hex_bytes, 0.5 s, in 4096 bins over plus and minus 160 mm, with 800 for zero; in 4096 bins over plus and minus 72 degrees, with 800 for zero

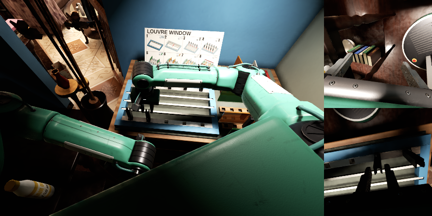R -66 574 381, -1 100 -1, -100 0 10, 29. L -158 622 124, -48 87 -3, 82 44 -36, 110. Base. Head -24 56. Camera 712, 0 83 56, 100 0 0

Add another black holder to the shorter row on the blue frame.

7E145F661800800800BBB7FF7FD803800800800000800800800800800
